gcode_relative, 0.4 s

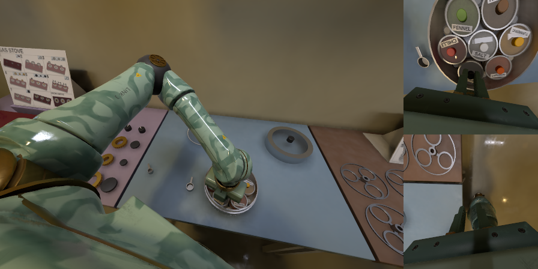R 344 -402 182, -1 0 -100, -82 -57 1, 25. L 306 64 63, 0 1 -100, 0 -100 -1, 15. Base. Camera 128 40 554, 59 34 -73, 50 -87 0

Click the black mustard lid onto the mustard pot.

T2 G91 G1 X0.5 Y-0.2 Z-2.6 A0.1 B0.1 C0.0 S29.5
